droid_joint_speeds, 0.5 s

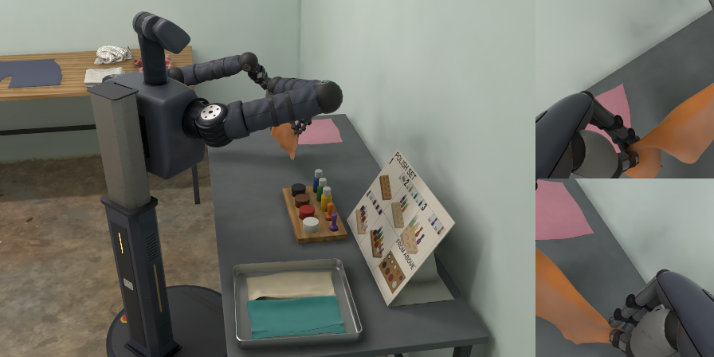R joints 113 51 -116 124 59 -76 94, 513 -212 203, 1 -1 -100, 96 -28 1, 0, tips 17 33 124, 24 45 124, 6 43 124, -10 43 56, -22 42 51. L joints 77 16 -69 87 57 -76 33, 594 -40 213, -2 1 -100, -83 56 2, 0, tips 15 -34 125, 25 -49 125, 8 -49 126, -10 -43 56, -22 -42 51. Torso joints 669. Base. Camera -996 -1266 1070, 68 54 -50, 62 -79 -1

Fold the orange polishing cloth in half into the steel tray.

[0.04, 0.00, 0.05, -0.02, 0.10, -0.02, -0.07, 1.00, 0.000, 0.000, 0.000, 0.000, 0.000, 0.000, 0.000, 0.000, 0.000, 0.000, 0.000, 0.000, 0.000, 0.000, 0.000, 0.04, 0.03, 0.05, 0.09, 0.00, -0.05, 0.07, 1.00, 0.000, 0.000, 0.000, 0.000, 0.000, 0.000, 0.000, 0.000, 0.000, 0.000, 0.000, 0.000, 0.000, 0.000, 0.000, 0.000, 0.000, 0.000, 0.000]
